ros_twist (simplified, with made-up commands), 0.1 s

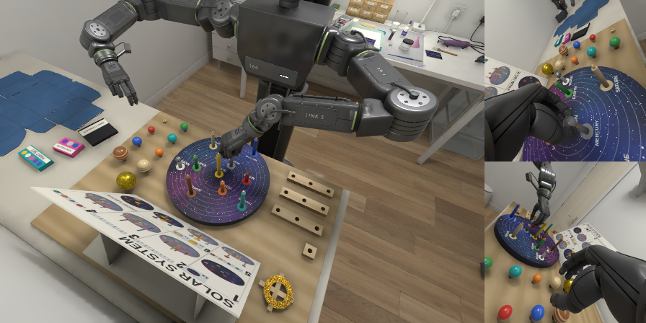R 453 -337 1012, 15 29 -95, 43 84 33, 30, tips 13 18 104, 20 60 105, 5 61 105, -8 34 55, -18 33 50. L 435 17 939, 0 0 -100, -60 80 0, 15, tips 13 -26 105, 17 -54 106, 4 -53 106, -8 -33 56, -18 -33 50. Base. Camera 847 221 1488, -57 -23 -79, -45 89 6

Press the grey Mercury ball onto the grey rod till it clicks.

right_twist: {linear: {x: 0.000, y: 0.000, z: 0.000}, angular: {x: 0.00, y: 0.00, z: 0.00}}
right_gripper: {position: 0.030}
right_thumb: {thumb_x: 0.000, thumb_y: 0.000, thumb_z: 0.000}
right_index: {index_x: 0.000, index_y: 0.000, index_z: 0.000}
right_middle: {middle_x: 0.000, middle_y: 0.000, middle_z: 0.000}
right_ring: {ring_x: 0.000, ring_y: 0.000, ring_z: 0.000}
right_little: {little_x: 0.000, little_y: 0.000, little_z: 0.000}
left_twist: {linear: {x: -0.001, y: 0.004, z: -0.021}, angular: {x: 0.00, y: 0.00, z: 0.00}}
left_gripper: {position: 0.001}
left_thumb: {thumb_x: 0.000, thumb_y: 0.000, thumb_z: 0.000}
left_index: {index_x: 0.000, index_y: 0.000, index_z: 0.000}
left_middle: {middle_x: 0.000, middle_y: 0.000, middle_z: 0.000}
left_ring: {ring_x: 0.000, ring_y: 0.000, ring_z: 0.000}
left_little: {little_x: 0.000, little_y: 0.000, little_z: 0.000}
cmd_vel: {linear: {x: 0.000, y: 0.000}, angular: {z: 0.00}}
